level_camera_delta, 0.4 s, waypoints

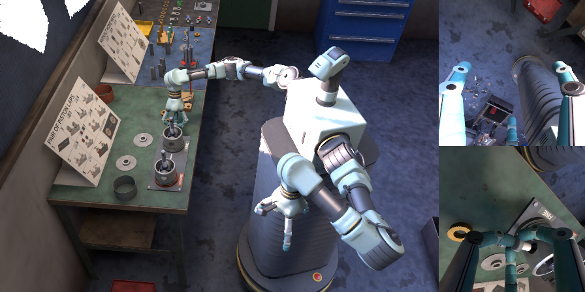R -185 1342 1366, -1 94 -35, 0 -35 -94, 12, tips 0 -3 129, 18 9 131, -17 7 131. L 206 1005 630, 0 100 0, -87 0 50, 142, tips 0 82 147, 71 -41 147, -71 -41 147. Base. Camera 1390, 1 73 68, 100 -2 0

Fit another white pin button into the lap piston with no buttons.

R500500486511500499488t500502499i490499495m511498494 L500500500 B500500500
